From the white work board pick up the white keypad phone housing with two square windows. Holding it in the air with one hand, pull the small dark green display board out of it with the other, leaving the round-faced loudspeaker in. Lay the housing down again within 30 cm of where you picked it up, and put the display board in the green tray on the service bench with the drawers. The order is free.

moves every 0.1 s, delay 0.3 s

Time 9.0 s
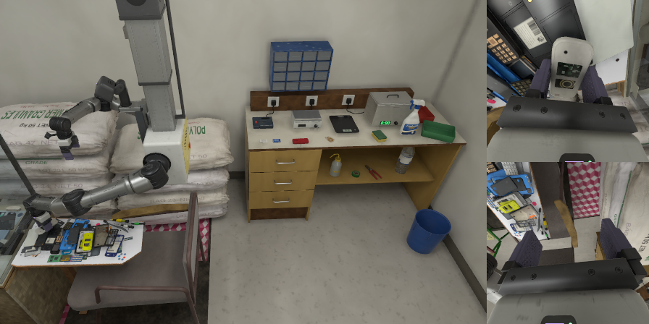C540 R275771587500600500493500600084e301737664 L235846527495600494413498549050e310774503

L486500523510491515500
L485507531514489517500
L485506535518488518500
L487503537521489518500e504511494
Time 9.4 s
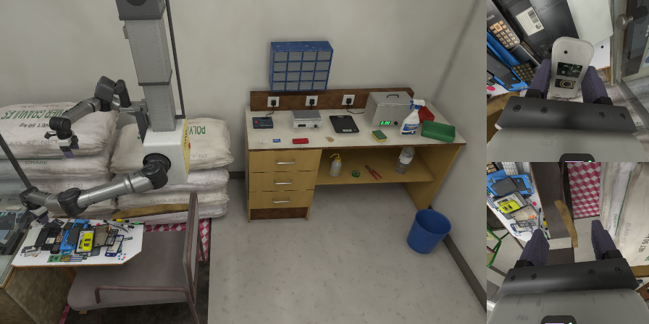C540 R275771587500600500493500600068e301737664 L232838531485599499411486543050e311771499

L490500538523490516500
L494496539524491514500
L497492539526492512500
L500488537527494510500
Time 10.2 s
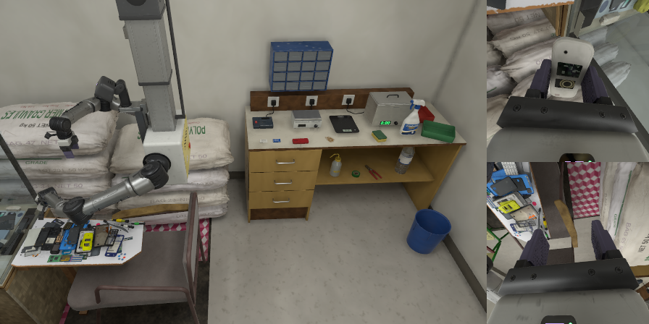C540 R275771587500600500493500600068e301737664 L224836563441567545422438488050e316784496

R508491494499502499500 L512474526529499505500
R511489493499503498500 L514472523529500504500
R512487492498504498500 L516470520529501503500
R514484491498504498500 L517469516529502503500
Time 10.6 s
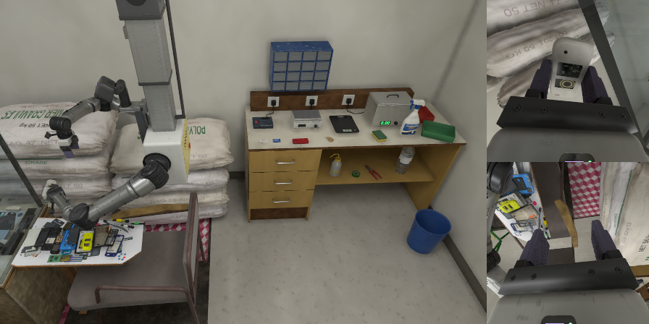C540 R277769586500600499494501600068e301736663 L228826577434537565429443459050e321794495

R516482489498504498500 L518469513529503503500
R518482488497505498500 L521469510529504502500
R517483489497506498500 L523470508528506501500
R517484490497506497500 L525471506528507500500
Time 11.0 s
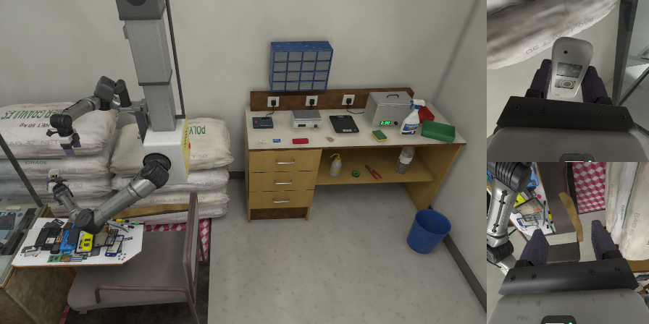C540 R283763583503600496500504600068e301732662 L235812585434502575430462439050e323798494

R516486489497505497500 L526470503528508500500
R514490490496506497500 L527472500527510501500
R513494491496506497500 L528473497526512501500
R512496492497506497500 L530475495526513501500
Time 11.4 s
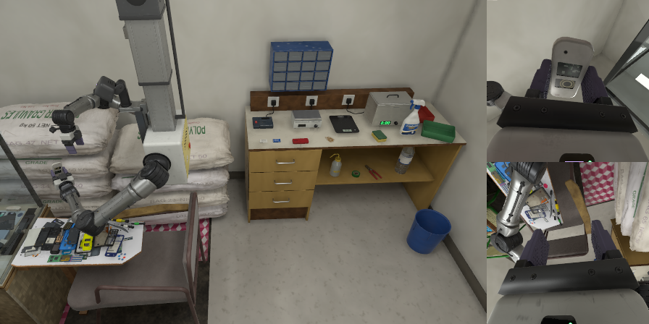C540 R290756578506599492509508599068e302729659 L245799588441468574425489435050e325800493

R512497492497506497500 L531476493525514501500e503504498
R510502493496506497500 L532477491525515501500e503503498
R507507494496506497500 L532479489524516502500e504505499
R506509495497506497500 L532481487524517502500e504505499
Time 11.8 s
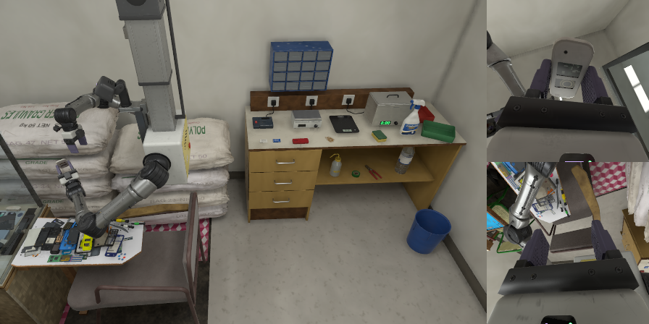C540 R296753574509599486518512598068e302729659 L258787587454439565414512450050e327802491

R507509496497506497500 L532483485523517503500
R506509496497506497500e500504505 L532484482522518504500
R505510496497505498500 L532486480522519504500
R505510496497505498500 L531489479521519504500
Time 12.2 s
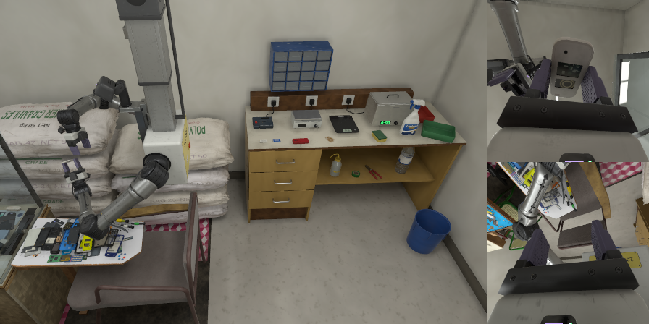C540 R300756571512597480528516595068e301732660 L272778582470417547405523480050e329804491

R506511496497505498500 L531491479520519505500
R505511496498504498500 L530493479519519506500
R505510497498504498500 L527496479517518507500e502503500
R504508497498503498500 L521497482514515506500e501501500
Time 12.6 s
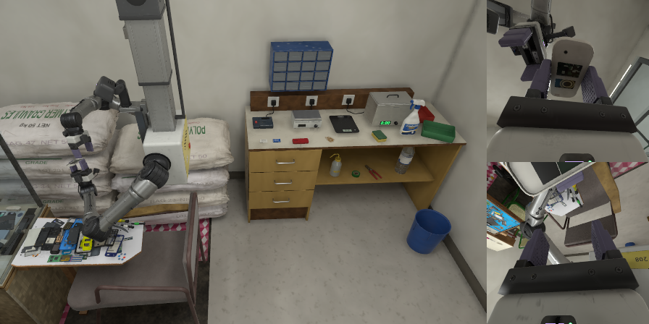C540 R302760570514596474536519591068e301734661 L287773573486404525403518515050e331807490

R503507497498502499500 L515498487510511504500e501501500
R503506498 L508499494506506502500
R502505499500501500500
R501502499
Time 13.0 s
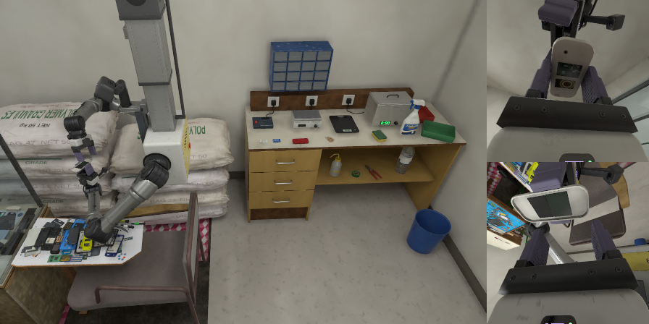C540 R304764568515594471542521588068e301737662 L298771565499400503409502541050e332808489

hold
hold
R500500500
R500501500 L500500500
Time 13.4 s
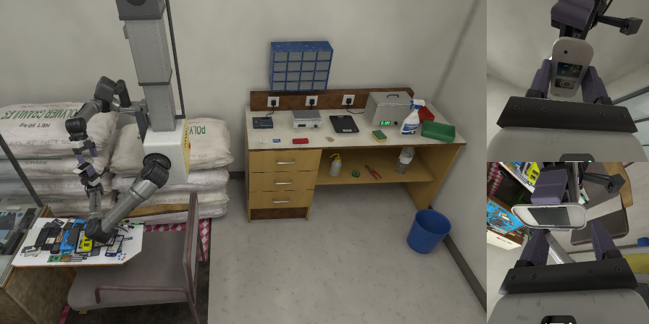C540 R305766568515594470543521588068e300737662 L299771564500400500410500544050e332809490

R500507500
R501513501
R501512501
R501508501500501500500
R500505500
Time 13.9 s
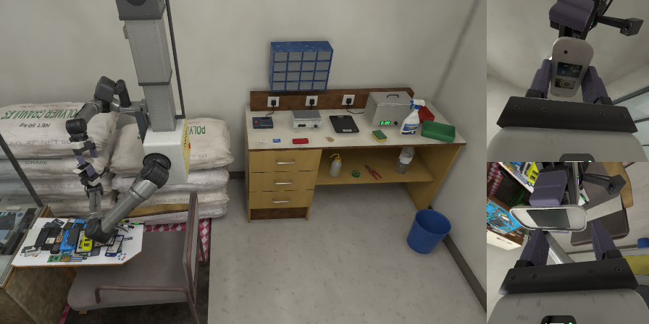C540 R305769568515594470543522588068e300739662 L299771564500400500410500544050e332809490

R500504500
R500503500
R500503500
R500502501
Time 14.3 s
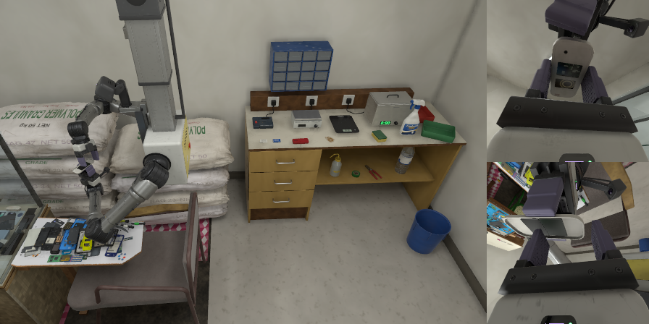C540 R305771568514594470543522587068e300740663 L299771564500400500410500544050e332809490

R501501502
R501501503
R501501503
R501500503
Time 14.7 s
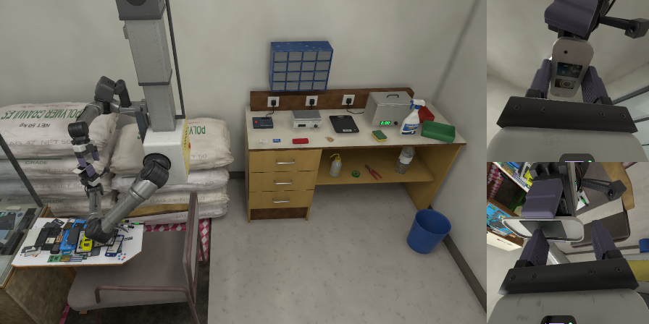C540 R305772568514594469543522587068e300741663 L299771564500400500410500544050e332809490

R502500502
R501499501
R500498500
R499498498
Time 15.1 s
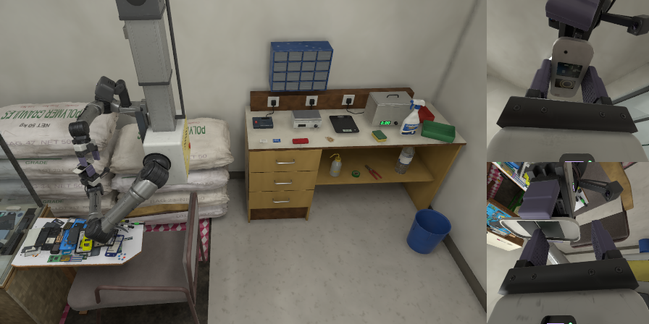C540 R306772569514594469543522587068e300741664 L299771564500400500410500544050e332809490

R498499496
R499501497
R500503499
hold
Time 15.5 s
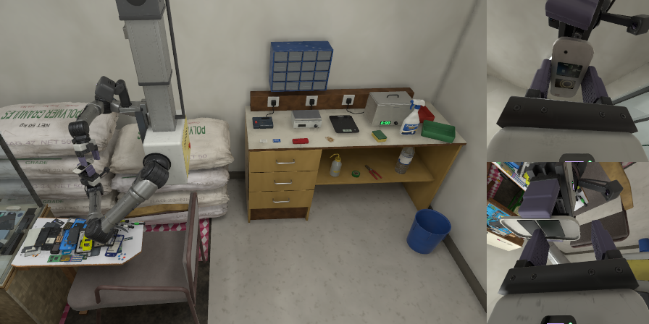C540 R305771569514594470543522587068e300741663 L299771564500400500410500544050e332809490

R501501502
R501501503
R502501503
R502500503
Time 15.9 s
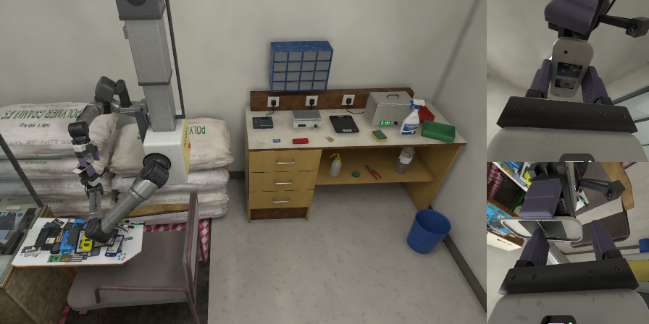C540 R306772569514594470543522587068e300741664 L299771564500400500410500544050e332809490

R502500504
R502501504
R502500503
R501498502501500499500
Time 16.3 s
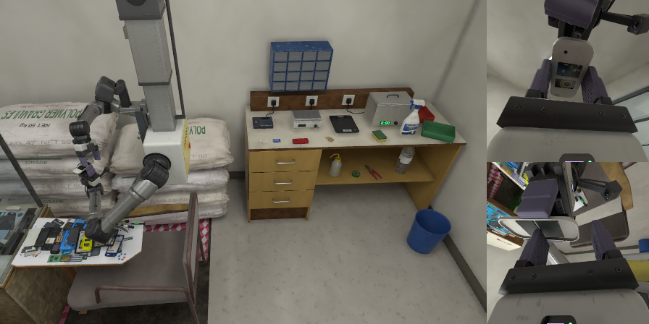C540 R306772570514594469543522587068e300741665 L299771564500400500410500544050e332809490

R500495500503500498465
R498492496508500496500
R496490493512500494500
R495492491511500494500
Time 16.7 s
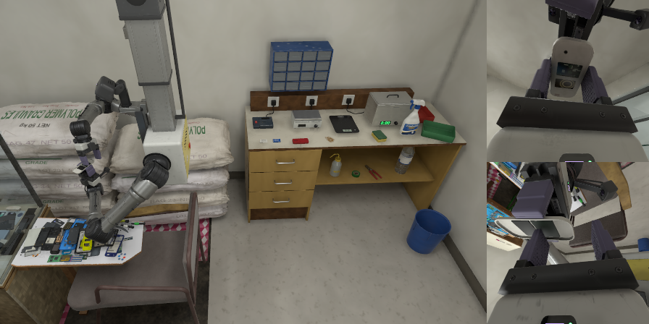C540 R307771571516595471544520588068e301740665 L299771564500400500410500544050e332809490

R495496491508500496500
R497500494505500498500
hold
R500501500
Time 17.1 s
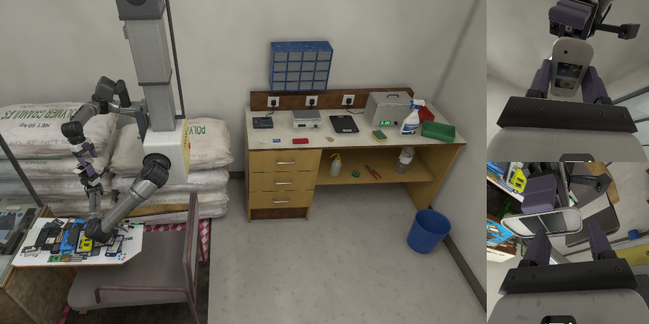C540 R305768567523596486544502590051e299736654 L299771564500400500410500544050e332809490

hold
hold
R502500503500500500535
R503499505
R502499504
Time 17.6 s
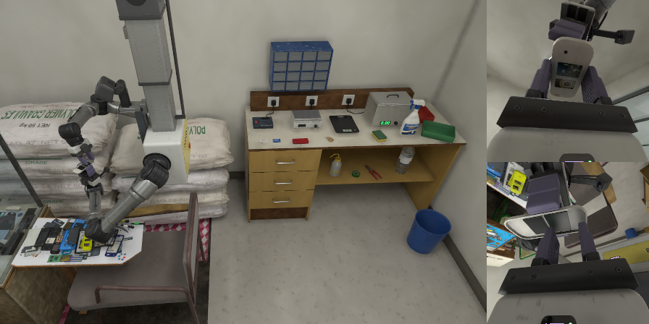C540 R305768567524596488544500590033e299736653 L299771564500400500410500544050e332809490

hold
hold
hold
hold
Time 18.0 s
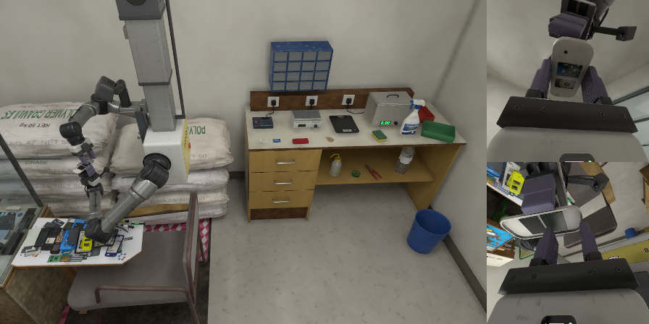C540 R305768568524596488544500590045e300736655 L299771564500400500410500544050e332809490

hold
R500499500496500502500
R500499500493500504500e502499513
R500503501491500505500
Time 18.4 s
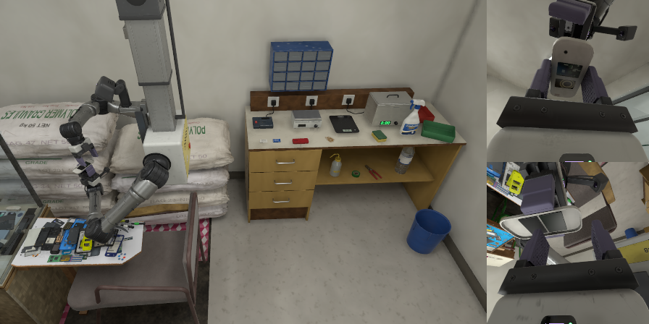C540 R305768568524596488544500590068e300736655 L299771564500400500410500544050e332809490

R500507500490500505500
R500508500491500504500
R500506500494500503500
R500504500497500501500
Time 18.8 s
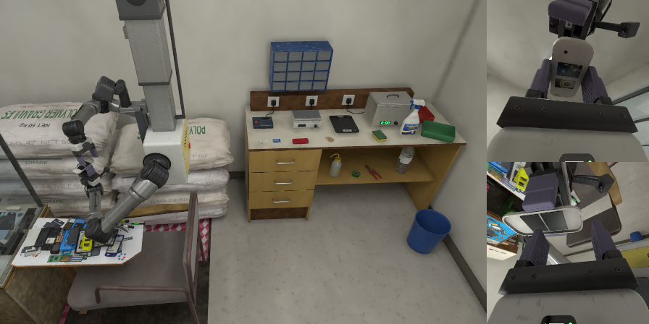C540 R305769568518596477544513589068e300738660 L299771564500400500410500544050e332809490

R500503500
R500503500
R500503500
R500502500
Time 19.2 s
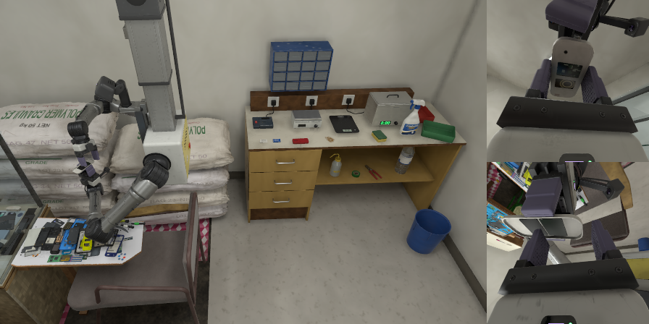C540 R305771568515594470544521588068e300740663 L299771564500400500410500544050e332809490

hold
R501501502
hold
R501501502
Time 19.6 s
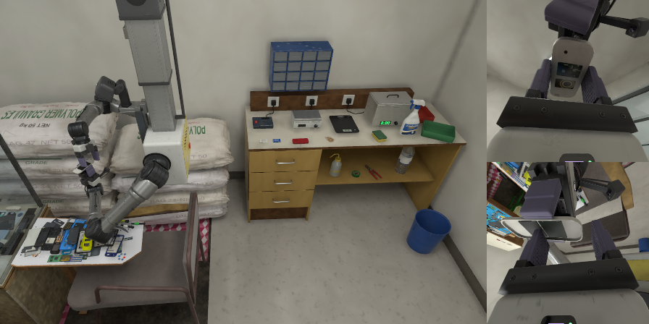C540 R305772568515594470544521587068e300740663 L299771564500400500410500544050e333809490

R502501502
R501499502
R500498501
R499498498
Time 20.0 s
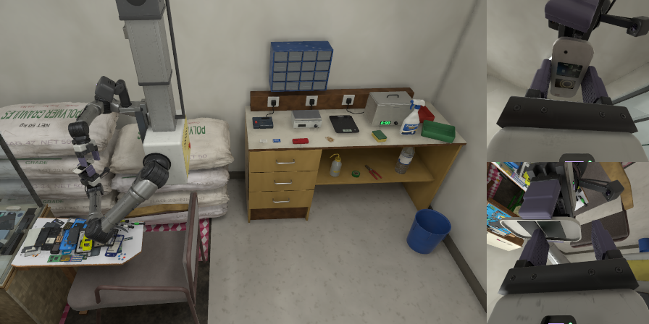C540 R306772569515594470544521587068e300740664 L299771564500400500410500544050e332809490

R499499496
R499501497
R499503499
R500502501
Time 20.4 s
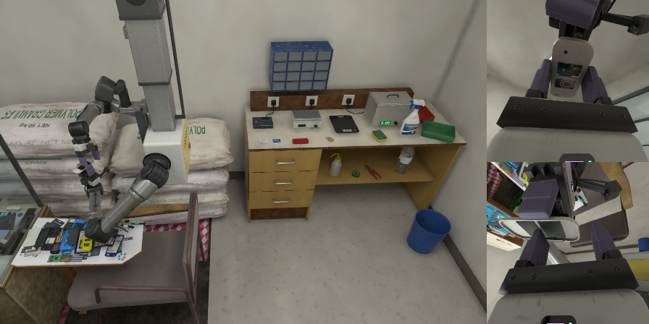C540 R306772569515594470544521588068e300740663 L299771564500400500410500544050e332809490

R501501502
R501501502500500500500
R501501503
R502501504
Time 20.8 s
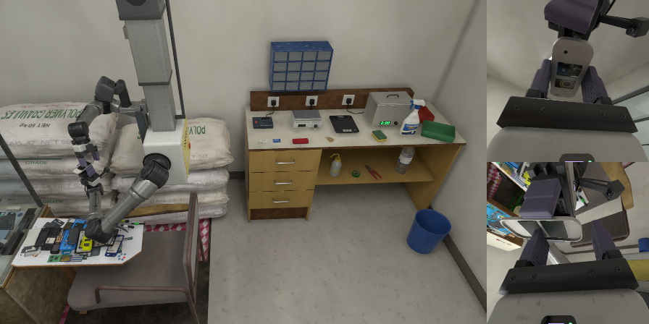C540 R306772569515594470543521588068e300740664 L299771564500400500410500544050e332809490

R502501504
R502500503
R502499503
R501497501501500500500
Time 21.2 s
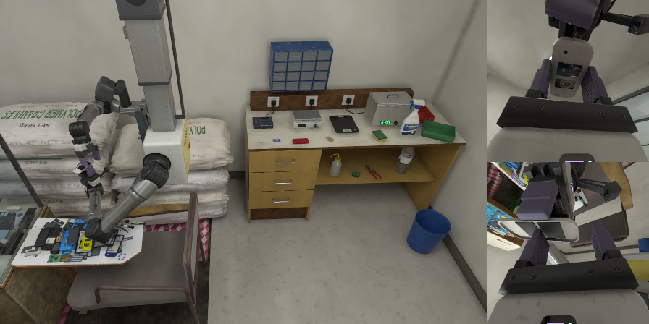C540 R306772570515594470543521588068e301741665 L299771564500400500410500544050e332809490

R500494499503500499465
R498492496508500496500
R496491493512500494500
R495493491511500494500
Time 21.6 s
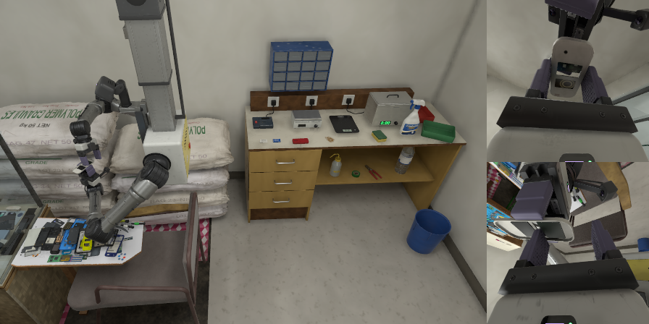C540 R307772571515595471543520588068e301740665 L299771564500400500410500544050e332809490

R495496491508500496500
R497500495504500498500
hold
R500501500
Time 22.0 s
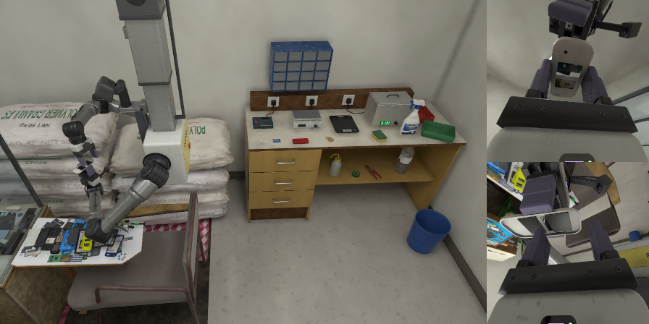C540 R305768568523596485544503590055e300735654 L299771564500400500410500544050e332809490

hold
hold
R500502500501500500500
R500504500
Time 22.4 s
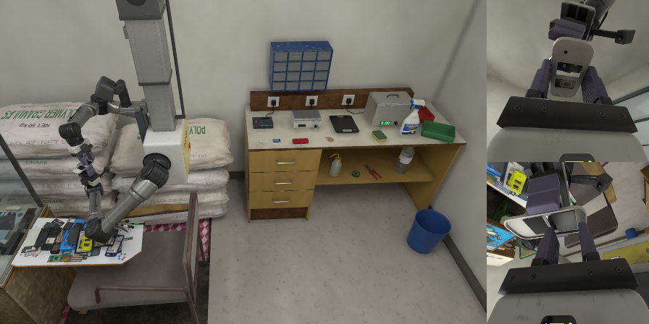C540 R305768567524596487544501590033e299735653 L299771564500400500410500544050e332809490

R500504500
R500503500
R500503500
R500503500
hold
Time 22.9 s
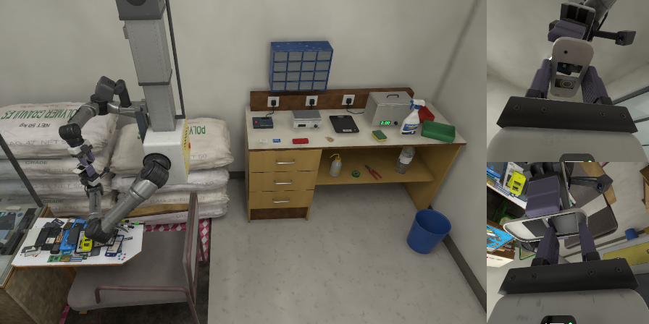C540 R305770567524596488544500590033e299736653 L299771564500400500410500544050e332809490

hold
hold
R500501500
R500502500500500500497
hold
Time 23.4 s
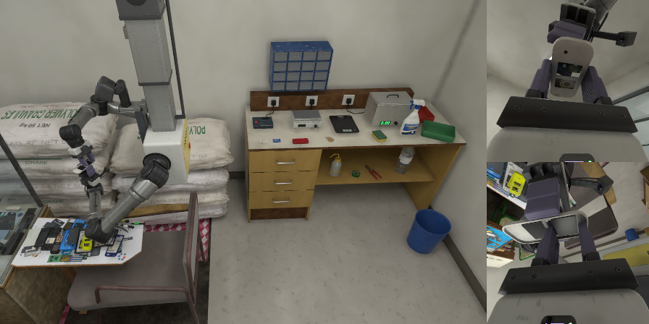C540 R305771567524596488544500590033e299737653 L299771564500400500410500544050e332809490

hold
R500501500500500500497
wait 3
R500499500
R500495500
R500491500
R500488500
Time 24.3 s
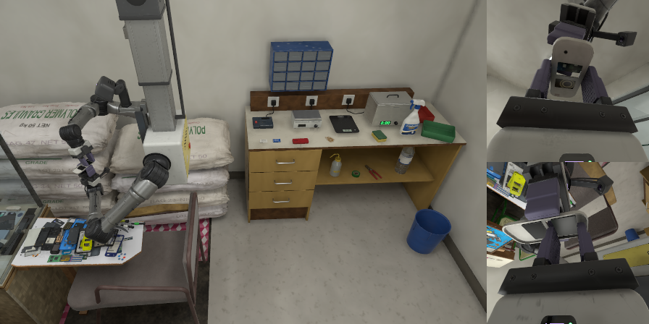C540 R305771567523597488544500590030e299737653 L299771564500400500410500544050e332809490

R500486500
R500485500
R500490500
hold
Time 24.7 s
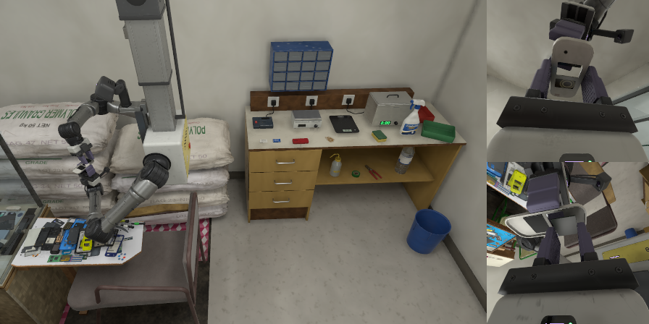C540 R305766567524596488544500590030e300734653 L299771564500400500410500544050e332809490

hold
R502495510
R504489521 L499500501499499500500
R506486531e507492530 L493501506496495499500
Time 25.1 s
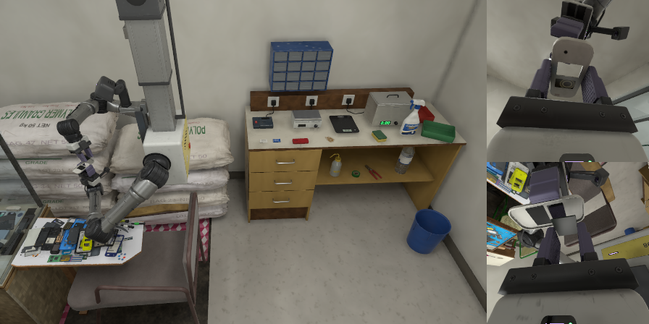C540 R305763567523597488544500590030e300733653 L299771564500400500410500544050e332809490

R507486538e510491536 L486501511492490497500
R508491542 L479502517487486495500
R509500544 L474504521483483494500
R509510544 L471506522481481494500
